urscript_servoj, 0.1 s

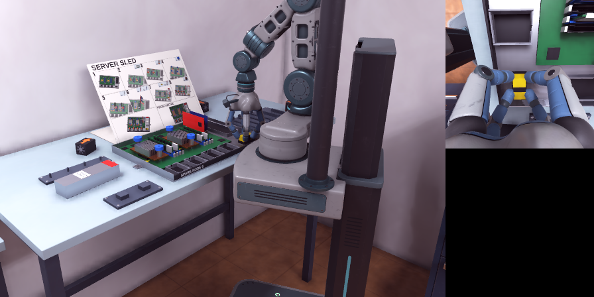R joints 102 -87 -4 148 0 36 56, 234 -214 34, 0 1 -100, 33 -94 -1, 34, tips 0 -27 156, 25 0 157, 0 26 157, -27 0 157. Torso joints 580. Base. Camera -149 1161 584, 30 -87 -39, -95 -32 0
servoj([1.7778, -1.5246, -0.0647, 2.5798, -0.0072, 0.6314, 0.9859])
rq_move(201)
set_thumb([0.000, -0.027, 0.156])
set_index([0.025, 0.000, 0.157])
set_middle([0.000, 0.026, 0.157])
set_ring([-0.027, 0.000, 0.157])
set_torso([0.580])
set_base([0.000, 0.000, 0.0000])

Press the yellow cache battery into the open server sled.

servoj([1.7830, -1.5294, -0.0524, 2.5795, -0.0071, 0.6187, 0.9850])
rq_move(224)
set_thumb([0.000, -0.017, 0.152])
set_index([0.007, 0.000, 0.148])
set_middle([-0.002, 0.007, 0.148])
set_ring([-0.007, 0.000, 0.148])
set_base([0.000, 0.000, -0.0001])
